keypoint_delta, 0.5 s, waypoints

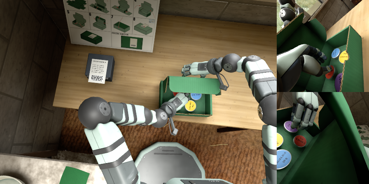R 255 931 289, 0 100 1, -99 0 15, 70, tips 12 -2 104, 18 81 106, 3 80 105, -11 81 102. L 207 956 177, 25 94 23, -71 34 -61, 20, tips 13 -23 104, 17 -56 105, 3 -56 105, -10 -56 102. Base. Camera 1040, 1 97 22, 100 -1 0

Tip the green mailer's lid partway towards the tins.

R500517493495501500504501499t500500500i501500499m500500500r500500500 L455462492502498499497502493t500500500i500500500m500500500r499499500 B500500500
